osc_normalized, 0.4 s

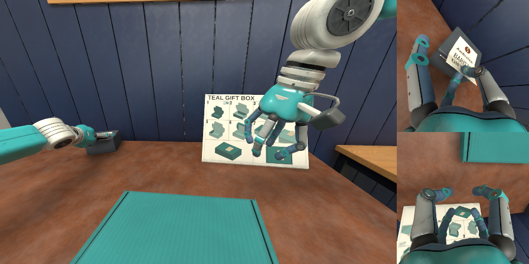R 424 -143 195, 16 14 -98, 71 67 21, 49, tips 0 -32 123, 32 0 123, 0 31 123, -32 0 123. L 691 452 96, 87 25 -43, 41 13 90, 0, tips 0 3 122, 76 0 122, 0 -5 122, -75 0 122. Base. Head 0 22. Camera 169 0 331, 93 0 -37, 0 -100 0

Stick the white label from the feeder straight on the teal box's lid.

[0.000, 0.000, 0.000, 0.000, 0.000, 0.000, 0.21, 0.000, 0.000, 0.000, 0.000, 0.000, 0.000, 0.000, 0.000, 0.000, 0.000, 0.000, 0.000, 0.015, 0.003, 0.031, -0.014, 0.053, -0.001, 1.00, 0.000, 0.008, 0.008, 0.000, 0.000, 0.000, 0.000, 0.006, -0.005, 0.000, 0.000, 0.000, 0.000, 0.000, 0.000, 0.000, 0.000]
